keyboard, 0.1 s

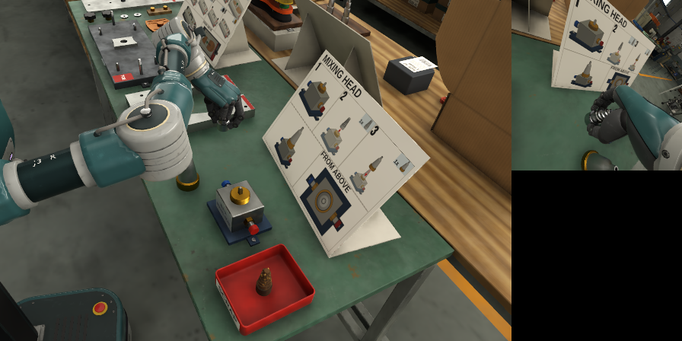R -36 579 763, 1 100 0, 97 -1 -24, 24, tips 15 27 124, 23 66 125, 6 67 125, -10 43 56, -22 42 51. Camera 723, 5 70 71, 100 -7 0

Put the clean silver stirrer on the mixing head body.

> d7 r1 s23 e4 x15
